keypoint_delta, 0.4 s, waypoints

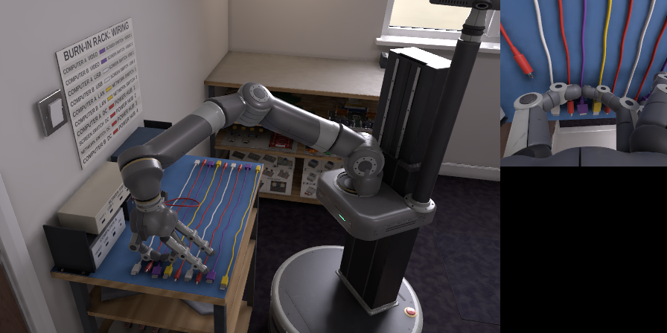R -204 752 752, 10 100 -1, 98 -10 -16, 0, tips 0 -15 157, 30 121 160, 0 5 159, -30 120 162. Base. Camera 756, 1 52 85, 100 -3 0

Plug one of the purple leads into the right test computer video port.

R501498500501500500501500500t500505498i500487510m500494496r500490507
